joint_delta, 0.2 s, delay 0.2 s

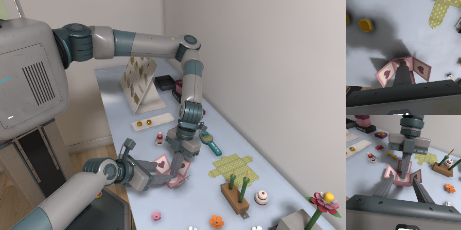R joints 67 20 -98 115 -140 40 -148, 475 178 78, 16 75 -64, 98 -20 0, 67. L joints 75 57 -101 114 -93 57 -48, 488 236 16, -6 -33 -94, 98 -20 1, 0. Torso joints 734. Base. Camera 808 -216 688, -47 67 -58, 82 57 -1

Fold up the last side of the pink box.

R492532493517495484491536 L512508506512510514503501 B500500500
